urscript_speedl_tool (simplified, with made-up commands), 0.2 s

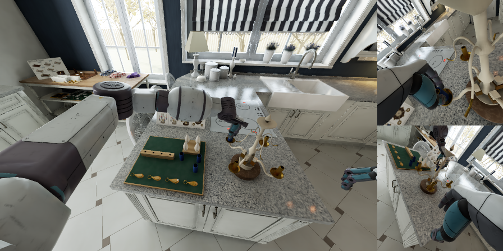R 593 452 172, 0 100 0, -46 0 89, 69, tips 22 13 154, 30 103 155, 6 102 155. L 262 519 546, 0 100 0, -69 0 -73, 18, tips 22 -38 153, 30 -75 155, 6 -77 155. Base. Head 13 40. Camera 696, 0 64 77, 100 0 0

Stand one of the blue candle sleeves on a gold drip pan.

right: speedl(in_tool([0.000, 0.000, 0.000, 0.00, 0.00, 0.00]), a=5)
right: rq_move(106)
right: set_thumb([0.000, 0.000, 0.000])
right: set_index([0.000, 0.000, 0.000])
right: set_middle([0.000, 0.000, 0.000])
left: speedl(in_tool([0.000, 0.000, 0.000, 0.00, 0.00, 0.00]), a=5)
left: rq_move(250)
left: set_thumb([0.002, 0.024, 0.008])
left: set_index([0.004, -0.012, 0.003])
left: set_middle([-0.001, -0.015, 0.007])
set_base([0.000, 0.000, 0.00])
set_head([0.00, 0.00])
